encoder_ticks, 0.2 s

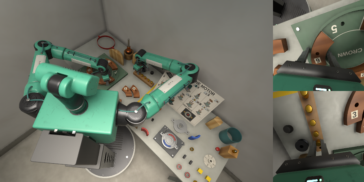R joints 96 49 -111 107 -91 73 8, 555 -253 55, 0 1 -100, -76 65 1, 16. L joints 89 20 -105 113 82 -76 -153, 450 11 38, 0 0 -100, 92 39 0, 64. Torso joints 573. Base. Camera -146 -245 1015, 47 0 -88, 8 -100 4
3137,2610,786,3269,1010,2876,2137,16,3059,2279,848,3338,2985,1183,307,64,573,0,0,2048

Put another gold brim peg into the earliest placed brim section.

3138,2611,786,3271,1009,2876,2138,0,3061,2280,850,3339,2987,1182,307,64,573,0,0,2048
